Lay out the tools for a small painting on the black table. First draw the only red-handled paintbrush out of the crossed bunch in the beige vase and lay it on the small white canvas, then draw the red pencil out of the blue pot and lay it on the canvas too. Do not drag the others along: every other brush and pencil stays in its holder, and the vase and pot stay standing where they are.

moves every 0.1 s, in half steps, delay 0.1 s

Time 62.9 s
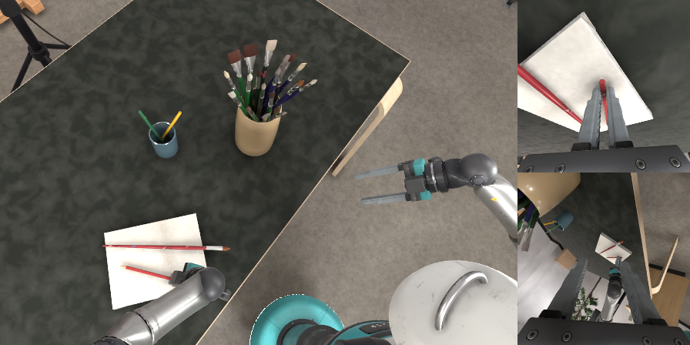C568 R577697320422563504533547418050e671684276 L467762275457589512474501403016e456664232

hold
L498496499
L498480499
L500460500500500500536
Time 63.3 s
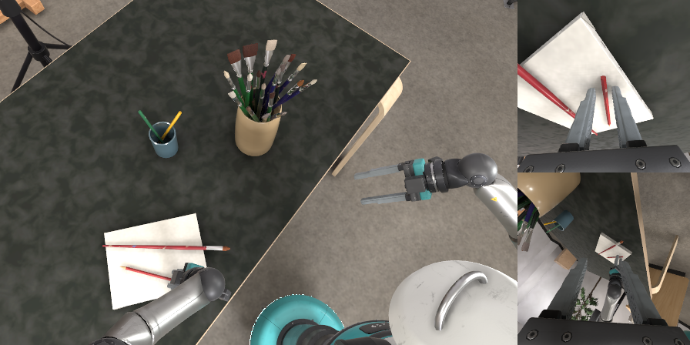C568 R577697320422563504533547418050e671684276 L467762275457589512474501403024e456663231

L500432500
L499408502
L500396500
L500398500
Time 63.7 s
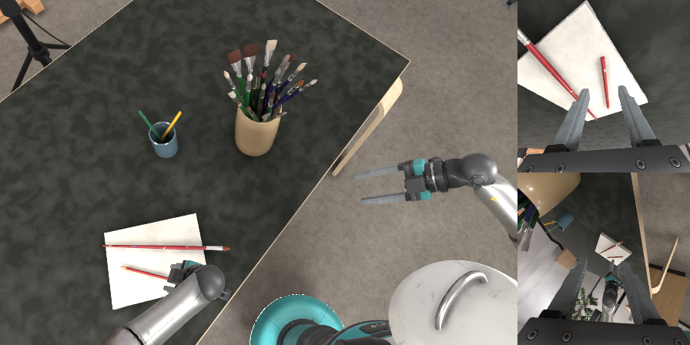C568 R577697320422563504533547418050e671684276 L467746275457590512474501403052e455658220

L498418499
L498446499
L500474500
hold
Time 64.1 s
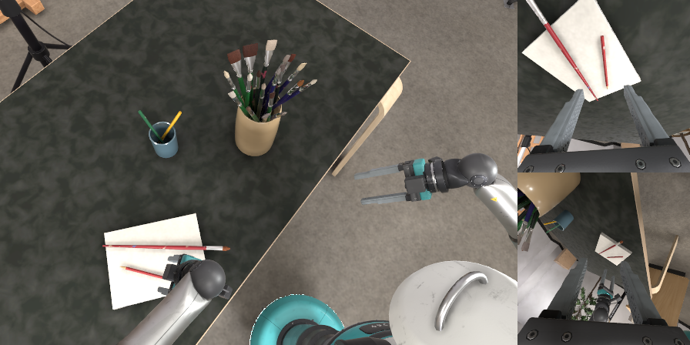C568 R577697320422563504533547418050e671684276 L467730275457590512474501403060e456656214

L500500500
hold
hold
L500500500
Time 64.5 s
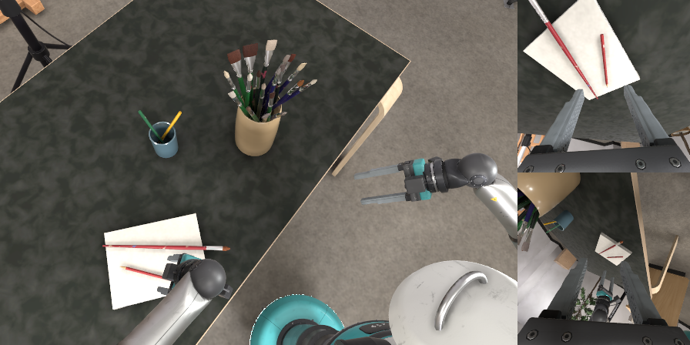C568 R577697320422563504533547418050e671684276 L467730275457590512475501403060e456656214

hold
hold
hold
hold
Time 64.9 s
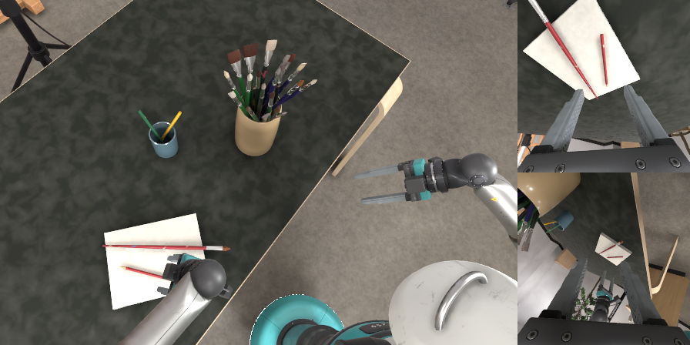C568 R577697320422563504533547418050e671684276 L467730275457590512475501403060e456656214

done
